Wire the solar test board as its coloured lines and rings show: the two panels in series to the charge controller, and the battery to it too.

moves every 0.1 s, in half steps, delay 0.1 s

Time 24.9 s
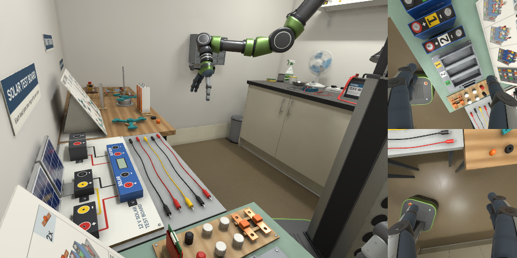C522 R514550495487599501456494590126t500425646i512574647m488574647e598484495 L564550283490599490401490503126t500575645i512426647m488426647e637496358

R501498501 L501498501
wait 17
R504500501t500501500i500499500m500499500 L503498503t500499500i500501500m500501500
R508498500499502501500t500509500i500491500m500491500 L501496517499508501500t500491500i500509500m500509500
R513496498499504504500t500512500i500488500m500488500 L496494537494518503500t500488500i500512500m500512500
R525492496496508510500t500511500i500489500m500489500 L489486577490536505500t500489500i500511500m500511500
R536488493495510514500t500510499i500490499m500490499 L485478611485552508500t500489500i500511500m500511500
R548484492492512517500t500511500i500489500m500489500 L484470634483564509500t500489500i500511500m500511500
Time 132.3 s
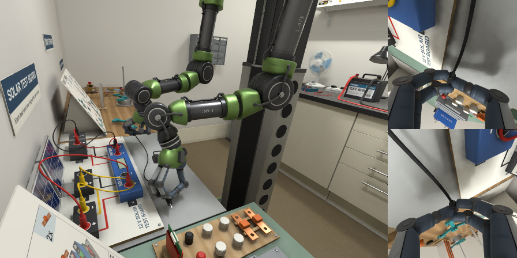C522 R444589453453584528412458475000t500493628i512514631m488503628e514525497 L492595361496583445566544561000t500507628i512486631m488497628e566525403

R556454421436532496500i500489495m500497498 L495456536533468549500t500492496i500511495m500503499
R558466412435532495500t500508495i500488494m500496498 L493462540535468551500
R561472409433532496500t500509495 L493466543534468552500i500511494
R561476407430532496500t500509494 L491470546534466552500t500491494i500513493m500504498
R562478408430532496500i500487493m500496498 L489474547532466551500t500490493i500514492m500505497
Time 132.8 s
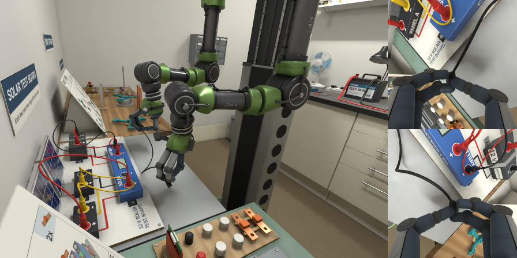C522 R456580435458591496410459517000t500494628i512514631m488502628e522525506 L490587369474589463531544584000t500506628i512486631m488498628e580525408

R556480405433532496500t500510493i500486492m500495497 L488478549532468551500
R548482406436532496500 L485482549534468552500t500489493i500515492m500505497
R525486407439530496500 L482484549534468552500i500515491m500505497
R502488412440528497500t500511493i500485492m500495497 L478486548534468552500i500516491
R468494422440526497500 L475488548534468552500t500488492m500506496
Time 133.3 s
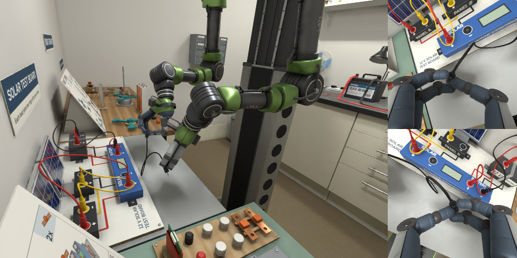C522 R466576414456583465418479553000t500494628i512514631m488501628e526524513 L485583380449582475495526596000t500506628i512486631m488499627e593522415

R440498432440528497500t500512492i500484491m500494496 L471490544534468552500i500517490
R417504440438530497500 L466490540534468552500
R403510444438530497500t500513492i500483490m500494496 L461492534532470551500t500487491i500518489m500507496
R398518445446526500500 L456496528529472545500
R403522446462520500500t500513491i500482489m500493495 L456498519524476539500
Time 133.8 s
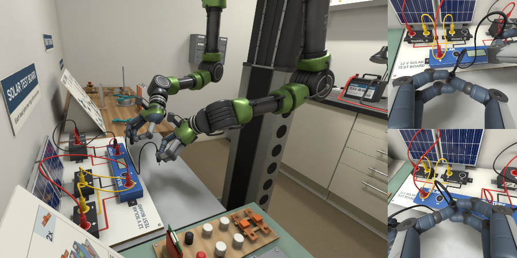C522 R452576399449563442430510571000t500494628i512514631m488501628e522525506 L477580389426564478467495594000t500506628i512486631m488500627e600519416

R424522455477512501500 L459500512517484526500t500485490i500519488m500507495
R449516467t500514490i500481488m500492495 L466500504509490514500t500487491i500518489m500506495
R474510484 L478498504t500490494i500516491m500504497
R490504493m500493495 Lt500493497i500514492m500502499
R499500499500502500500t500510494i500484490m500496497 L499498504500500503500
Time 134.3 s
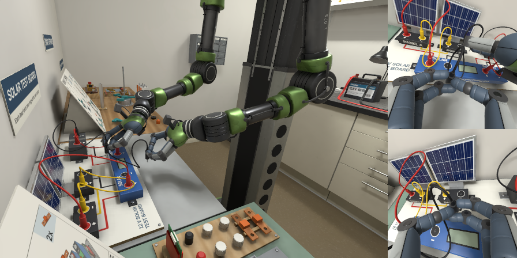C522 R438579391445555437436520574000t500495628i512514631m488500628e515525498 L470580390420555476460481589000t500506628i512486631m488500627e598520412

Rt500507497i500486492m500498499
R501498501
Rt500507496
L500498500
hold
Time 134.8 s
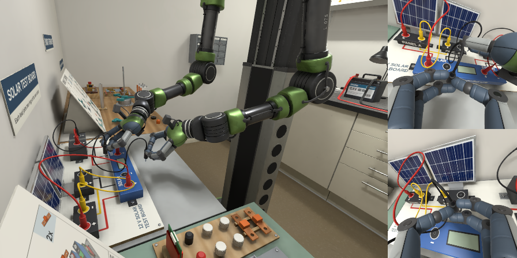C522 R438579391444555438436520575000t500494629i512514631m488501628e515525498 L470580391419554476460480589000t500507629i512486631m488500628e598520412

hold
hold
hold
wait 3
R491500495 L493500496
R481500488 L481500491499500499500
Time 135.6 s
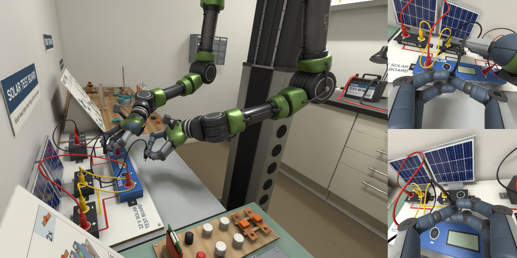C522 R438579391444555438436520575000t500494629i512514631m488501628e514525498 L469580391420554476460480589000t500507629i512486631m488500628e598521412

R463504475503500500500 L461500483497500497500
R447508466506498500500 L446502476496500496500
R440512459508498497500 L436506472494500495500
R440518462510500498500 L439512472493500493500
R455524470510500498500 L454520479493500493500
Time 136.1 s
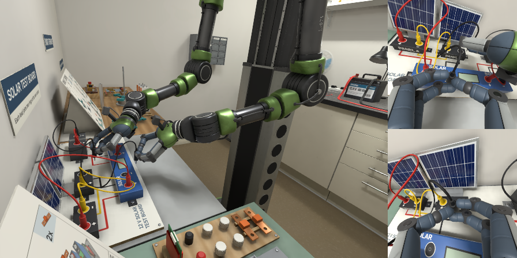C522 R429581384445557439436518575000t500494629i512514631m488501628e504524488 L460581386421555474459484590000t500507629i512486631m488500628e587524409

R471528482508500500500i500486491m500497497 L471524487494500495500
R487524491t500509495i500485490m500496497 L488524495
R496520499t500507496i500486491m500497498 L496518499
L501512501
L501506501
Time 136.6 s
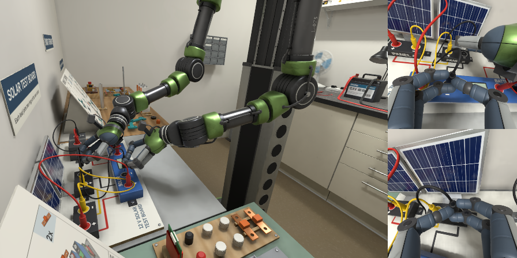C522 R423587381445560442436515575000t500494629i512514631m488501628e499522483 L454585383422557472459488590000t500507629i512486631m488500628e582524407

hold
Li500514491
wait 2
R503500500
R503502500499502499500 L501502501501500499500
R501506499 L501506501
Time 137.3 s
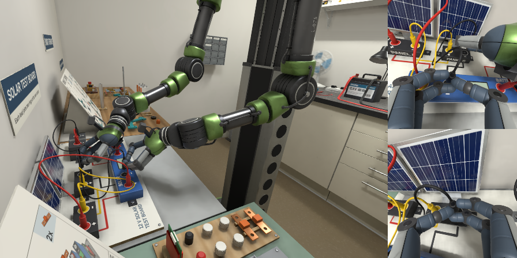C522 R423587381445560442436515575000t500494629i512514631m488501628e499522482 L454586383423557473459488590000t500507629i512486631m488500628e581525407

R500510500 L501510501503500500500
R500514500 L501514501
R501514501 L501514501
R503514503 L500514500
R501512501499500501500 L500514500
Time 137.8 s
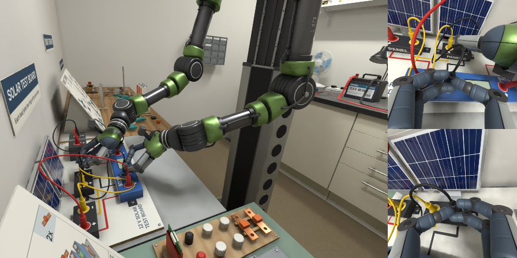C522 R423590381445560442437515576000t500494629i512514631m488501628e498521481 L454589384423557473459487590000t500507629i512486631m488500628e580525407

R501512501t500507497i500485490 L501514501
R501510501 L503512500t500490494i500516489m500504496
Rt500509495i500483489m500495496 Lt500488493i500518488m500506496
R500506500t500512493i500482488m500493495 Lt500486491i500519486m500508494
Rt500514490i500481486m500492494 Lt500484489i500521485m500509493
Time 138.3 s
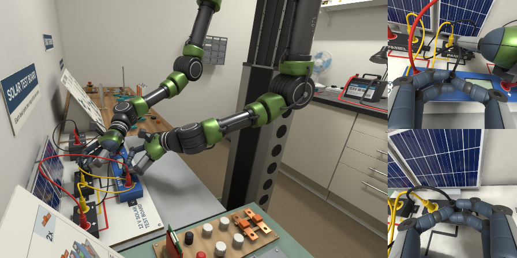C522 R423592381445559441437515576000t500494629i512514631m488501628e497521480 L454590383422557473459487590000t500506629i512486631m488500628e579525407

Rt500516488i500479485m500491493 Lt500482487i500522484m500510492
Rt500518487i500477484m500489492 Lt500482486i500523483m500510492
Rt500519486i500477483m500489491 L501504501t500481486i500524482
R501504501i500476483 L501506501m500510492
R500508500 L501510501t500482487
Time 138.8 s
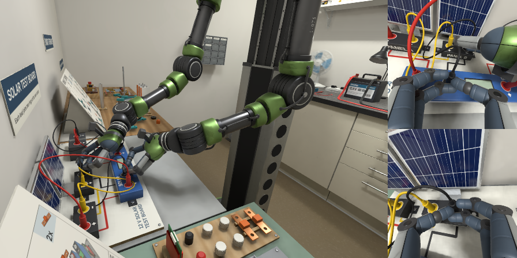C522 R423592381445559441437516576000t500494629i512514631m488499628e497521480 L454591384422557473459487590000t500506628i512486631m488502627e579525407

R500512500 L504514501
R499518501 L504518501
R500520503 L504522501
R500522503 L503524500
R501520501 L503524500
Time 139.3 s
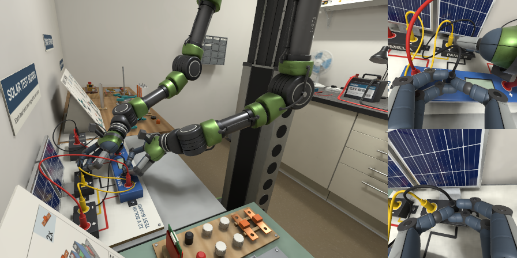C522 R423593381444559441436516576000t500494629i512514630m488498627e495520479 L454592384422557473459487590000t500506628i512486631m488502627e578525406

L503520500t500480482i500522487
hold
hold
R501508501t500510494i500486492m500495496 L503506500t500489493i500512495m500505497
R501502501t500500501i500499500m500499500 L501500501t500500501i500501500m500500501
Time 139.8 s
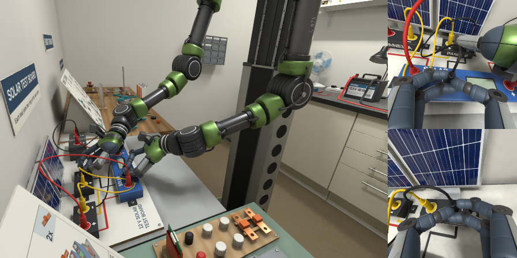C522 R423593381444559441436515576000t500494629i512514631m488498627e495520479 L454593384422557473459487590000t500506628i512486631m488502627e578525406

R501500501t500498500i500501500m500501500 Lt500502500i500499500m500498500
R501498501t500497500i500503500m500503500 L501500501t500503500i500497500m500497500
R507492507t500496500i500504500m500504500 L506494503t500504500i500496500m500497500
R516482515t500491500i500508500m500514501 L514488505t500508501i500492500m500487501
R535466532i500506500m500516502 L529478510t500508501i500495499m500482502
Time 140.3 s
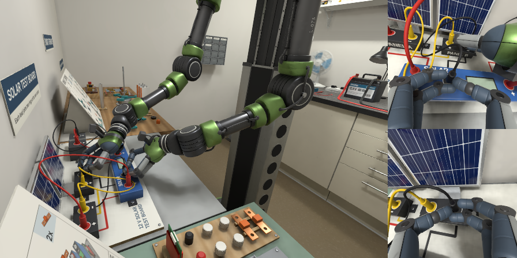C522 R424593381445560442437516576005t500489629i512519631m488504628e498521481 L455592384423558473459487590005t500511628i512481631m488497628e580525407

R555450547500498500500i500502500m500512502 L542468516t500506501i500499500m500487503
R576436562500492500500t500497501i500497500 L555456523i500504500m500493502
R591430567500484500500i500495500 L563450525t500502500
R602434566499478501500 L563446525t500501500
R606442564499474501500i500497500 L562444524
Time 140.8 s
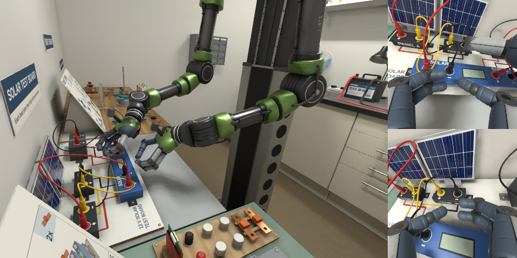C522 R439580393449560438431515571017t500483630i512518631m488516630e515525498 L466583388423558473459487590017t500517629i512482631m488484630e593522411

R603454559500474500500 L552446523
R593466552500476500500m500501501 L546450521
R573480539500482500500 L533462517
R549490526500488500500 L522474512
R528496514 L512486505
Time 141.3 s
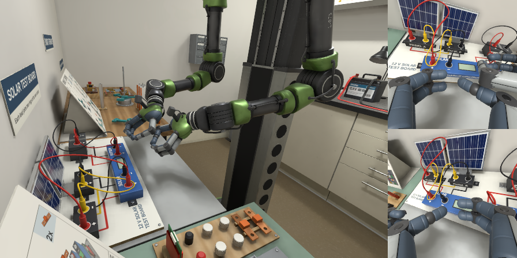C522 R458573403459560431421515560016t500483630i512516631m488516631e527524510 L475574392423558473459487590017t500517629i512483631m488484630e604518413

R512498505500496500500
hold
hold
hold
R502500507t500495500i500504500m500504500 L504500496t500505501i500496500m500495501
R498498511t500486499i500512500m500512500 L510500492t500514500i500489499m500488500
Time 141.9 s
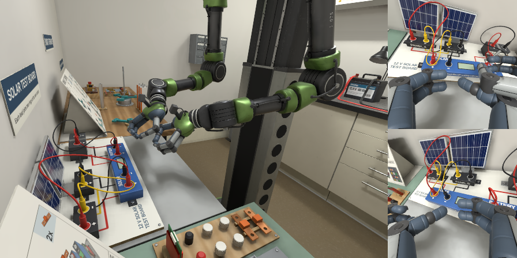C522 R459573404461560430420515559016t500483630i512517631m488517631e528524511 L476573393423557473459487590018t500518629i512483631m488484630e606518414

R492496520t500484499i500511500 L522502485t500515500i500490500
R489492527t500486499 L532504480t500512499
R484490532t500491499 L539506476i500497500m500497500
R484490532t500499500 L540506477t500499500
R487492526t500505501 L534504480t500496501
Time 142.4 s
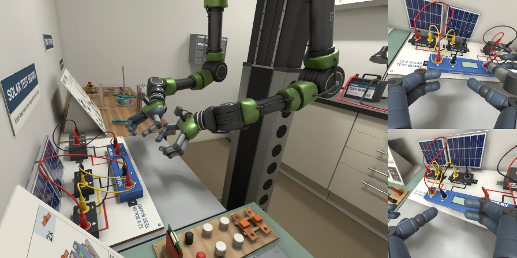C522 R456571409461560430420515558046t500465629i512528631m488528631e530524511 L482574388423557473459487590045t500534629i512472631m488472630e607516420

R491494519 L526504486t500495500
R493496510 L515502492t500497500
Rt500502500
hold
hold
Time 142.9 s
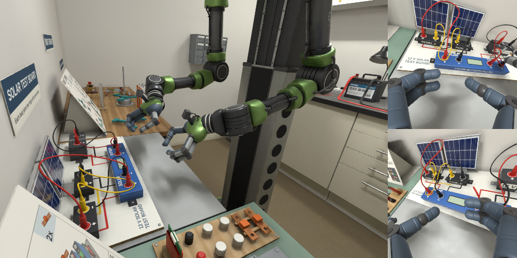C522 R455571412461560430420515558040t500470630i512528631m488528631e531524511 L485575387423557473459487590040t500530629i512472631m488472630e607515424

hold
hold
hold
hold
hold
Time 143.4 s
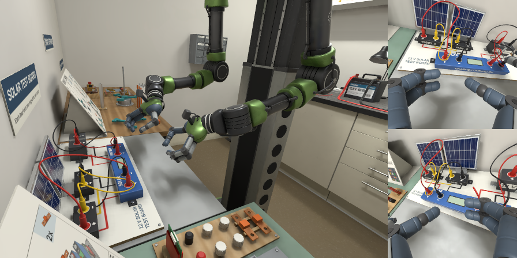C522 R455571412461560430420515558040t500471629i512528631m488528631e531524511 L485575387423557473459487590040t500529629i512472631m488472630e607515424

hold
hold
hold
hold
hold
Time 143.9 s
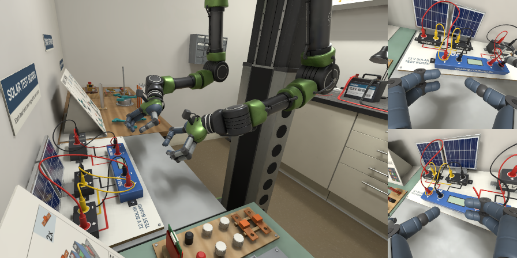C522 R455571412461560430420515558040t500471629i512528631m488528631e531524511 L485575387423557473459487590040t500529629i512472631m488472630e607515424

done
